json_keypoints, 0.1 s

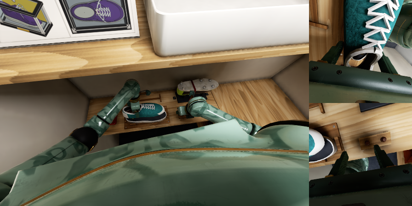R 302 -251 113, 31 -3 -95, -9 -100 0, 64. L 385 35 101, -14 5 -99, -99 2 14, 81. Base. Camera 88 -15 716, 46 -11 -88, -23 -97 0
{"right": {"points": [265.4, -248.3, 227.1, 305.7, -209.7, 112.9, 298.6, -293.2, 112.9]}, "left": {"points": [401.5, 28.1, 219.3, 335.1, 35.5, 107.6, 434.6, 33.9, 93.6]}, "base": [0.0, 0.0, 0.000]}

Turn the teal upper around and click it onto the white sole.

{"right": {"points": [265.1, -248.1, 227.3, 305.4, -209.5, 113.1, 298.2, -293.0, 113.1]}, "left": {"points": [402.6, 26.4, 214.3, 342.3, 34.7, 101.8, 429.9, 29.6, 89.4]}}
